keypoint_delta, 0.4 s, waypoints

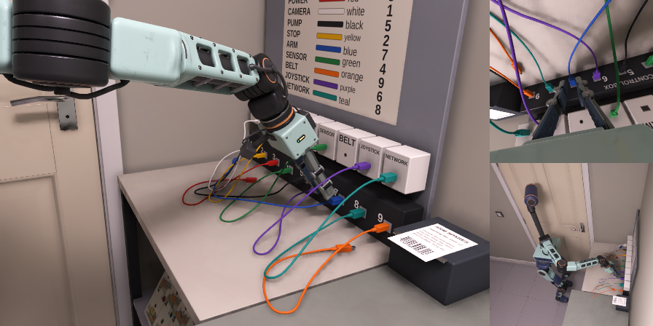R 162 326 794, 53 81 25, -42 0 91, 22. Base. Camera 405, 0 33 94, 100 -1 0

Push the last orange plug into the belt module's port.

R425466467500500491505500493
